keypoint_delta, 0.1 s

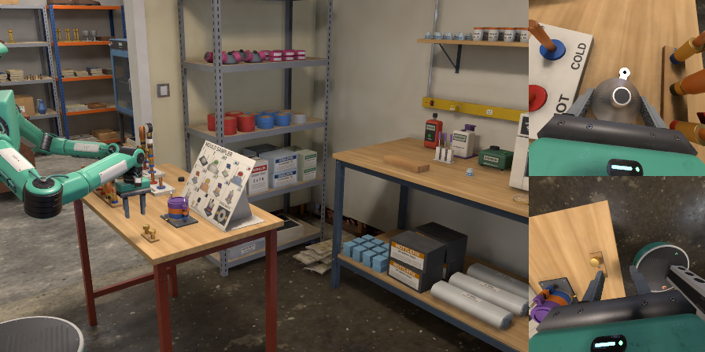R -466 661 1647, -2 100 0, -81 -1 -59, 48. L -643 771 2215, 39 77 -50, -79 0 -62, 83. Base. Camera 788, 0 30 95, 100 0 0

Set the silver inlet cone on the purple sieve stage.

R500500500 L501495497509500506492500495 B500500500
